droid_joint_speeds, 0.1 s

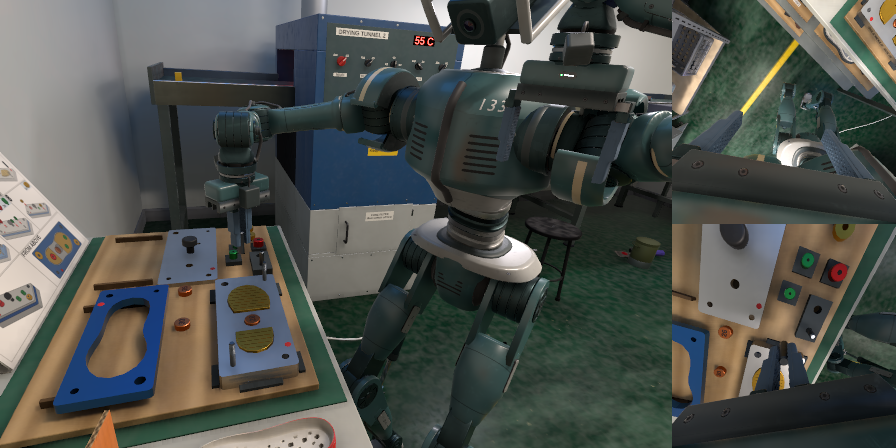R joints 68 58 -68 114 -99 98 -40, 412 -253 106, -1 0 -100, -100 -6 1, 12. L joints 122 56 -69 136 -42 106 -89, 215 193 334, 0 0 -100, 0 -100 0, 110. Torso joints 385. Base. Camera 771 347 444, -66 -63 -40, -71 70 6

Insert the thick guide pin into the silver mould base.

[0.10, -0.52, -0.08, -0.61, -0.17, 0.02, -0.18, 1.00, 0.00, 0.00, 0.00, 0.00, 0.00, 0.00, 0.01, 0.00, 0.000, 0.000, 0.000, 0.00]
